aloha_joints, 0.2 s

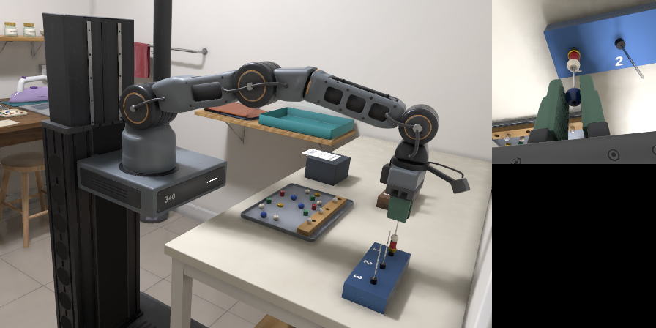R joints -8 66 35 0 79 8, 690 85 133, -1 0 -100, 0 -100 0, 16. Torso joints 495. Base. Camera 829 -760 477, -50 81 -32, 84 54 8
[-0.134, 1.154, 0.619, 0.001, 1.376, 0.137, 0.17, 0.495, 0.000, 0.000, 0.000]

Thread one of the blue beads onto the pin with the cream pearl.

[-0.134, 1.147, 0.596, 0.002, 1.406, 0.137, 0.11, 0.495, 0.000, 0.000, 0.000]
